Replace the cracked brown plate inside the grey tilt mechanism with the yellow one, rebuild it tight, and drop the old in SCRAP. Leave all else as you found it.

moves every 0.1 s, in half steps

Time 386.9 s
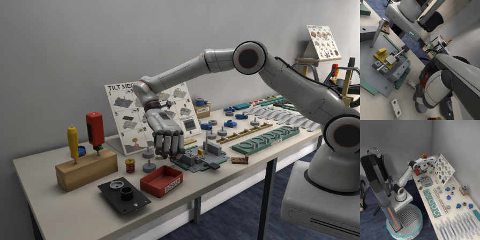C518 R489610464493598479568489427006t525547655i526587656m509561606r486557594l470556585e556516461

R503520500498512504500
R504514502
R504508502
hold
hold
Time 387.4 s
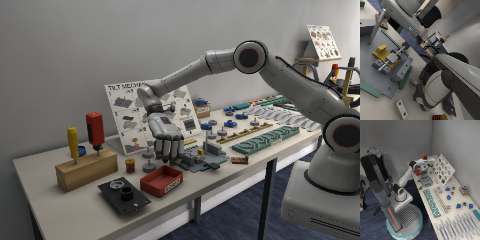C518 R489614464491597479564489424006t525547655i526587656m509561606r486557594l470556585e557516462

hold
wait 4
R503502500
R503504500
R503508500
R503510500500502500500
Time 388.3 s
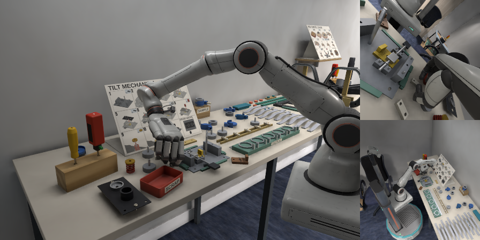C518 R489615464491597479564489424006t525547655i526587656m509561606r486557594l470556585e557516462

R503514500
R501512502
R501510502
R501504502
R503502500
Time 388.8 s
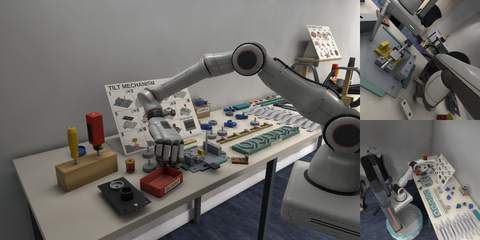C518 R489619464491597479564489424006t525547655i526587656m509561606r486557594l470556585e556517462

Rt500503500i500497500
Rt500505500i500495500
hold
Rt500503500i500495500
Rt500499499i500499499m500500499
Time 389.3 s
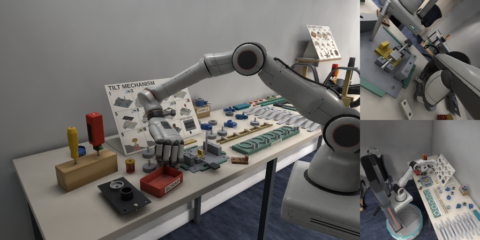C518 R489619464491597479564489424000t524551655i525583657m509561606r486557594l470556585e556517462

Rt500501499i500497498m500500496r500501497l500500497
Rm500499495r500500496l501500496
R503496500t501503499i501497499m500500495r500500496l501501496
R503494500m500500495r500500496l501501496
R502490499t500504499m500500495r500500496l501501496
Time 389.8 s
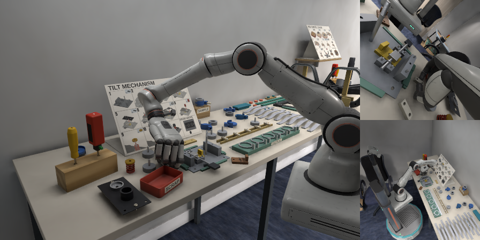C518 R489618464491597479564489424000t525550654i526582656m509561598r486557588l470557579e556517462

R500488500t500503499m500500496r500500496l500501497
R501486502t500502500i500498500m500501497r499501497l500501497
R503488500r499502498l500501499
R503490500i500498499m500501500
Rt500502499m500500501r500501501l500499501
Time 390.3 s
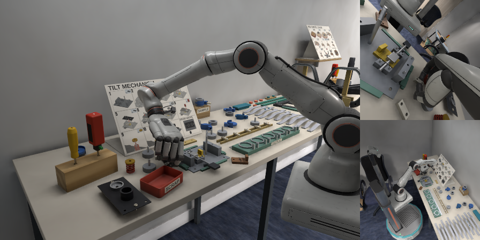C518 R489616464491597479564489424001t524550655i526582657m509562595r486559585l470558576e557516462

hold
hold
hold
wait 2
R503492500
R503484500
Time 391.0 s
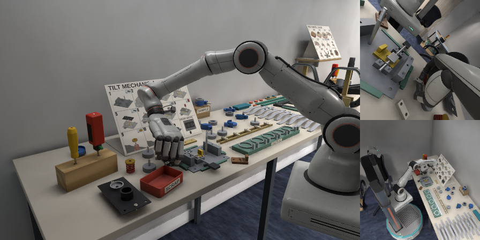C518 R489615464491597479564489424000t524550655i526582657m509562595r486559586l469557577e557516462

R504468502
R505454506
R515446519
R525448534
R537456552
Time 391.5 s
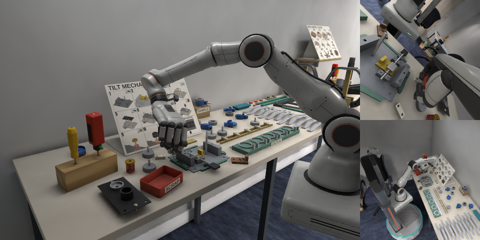C518 R493603469490597479564490423000t524550655i526582657m509562595r486559586l469557577e561511462

R548468566m500500501
R555480574t501503499i500497499m500501500r500500499
R552490571m500501499r500500498l501501499
R544510557t501504498m500501498r500501497l501501498
R534528542i501496498m500500497
